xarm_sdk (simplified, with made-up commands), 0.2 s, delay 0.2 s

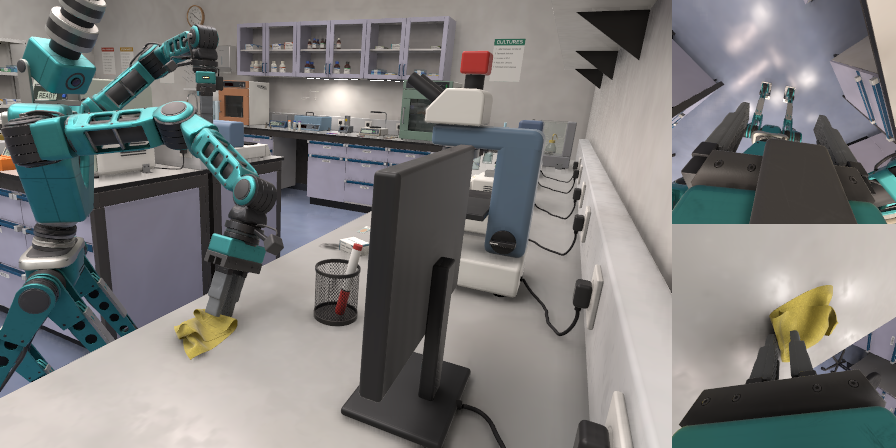R 402 -592 27, -33 -26 -91, -70 -58 42, 19. L 410 -11 316, 0 0 -100, 0 -100 0, 94. Camera 363 -1320 388, 31 91 -27, 95 -30 5
right.set_servo_cartesian([402.1, -591.6, 27.5, 155.1, 0.2, -50.7])
right.set_gripper_position(173)
left.set_servo_cartesian([409.9, -11.3, 316.4, 179.9, 0.0, 0.1])
left.set_gripper_position(850)

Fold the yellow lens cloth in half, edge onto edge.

right.set_servo_cartesian([404.0, -590.7, 39.5, 155.1, 0.2, -50.7])
right.set_gripper_position(180)
